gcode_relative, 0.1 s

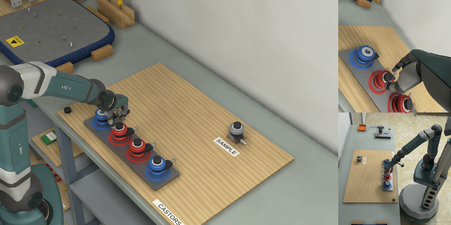R 381 280 105, 0 0 -100, 78 63 0, 21, tips 15 22 124, 15 72 125, 7 44 73. Base. Camera 174 -992 1264, 22 72 -66, 96 -29 0

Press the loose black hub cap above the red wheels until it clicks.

G91 G1 X-4.3 Y-3.4 Z0.1 A0.0 B0.0 C0.0 S20.3
